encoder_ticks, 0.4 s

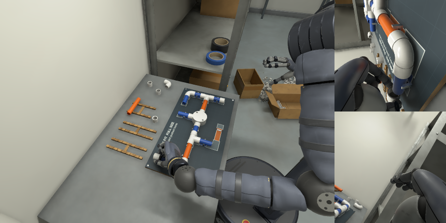R joints -47 39 -19 122 -4 33 13, 259 -102 151, 61 61 -50, 36 35 86, 96, tips 15 -12 123, 21 106 124, 4 106 125, -13 107 122, -28 104 102. L joints -40 21 40 96 102 -48 -146, 293 519 31, 66 39 -64, -51 86 0, 10, tips 16 -29 124, 16 -64 125, 7 -45 63, -10 -43 56, -22 -42 51. Torso joints 841. Camera -36 718 700, 54 -41 -73, -61 -79 -1
1513,2491,1837,3432,2007,2425,2199,96,15,-12,123,21,106,124,4,106,125,-13,107,122,-28,104,102,1589,2286,2502,3136,3206,1505,392,10,16,-29,124,16,-64,125,7,-45,63,-10,-43,56,-22,-42,51,841

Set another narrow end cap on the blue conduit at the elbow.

1513,2491,1836,3432,2006,2424,2199,96,15,-12,123,21,106,124,4,106,125,-13,107,122,-28,104,102,1592,2252,2511,3127,3223,1500,335,0,18,-46,119,18,-47,120,7,-45,63,-10,-43,56,-21,-41,52,841
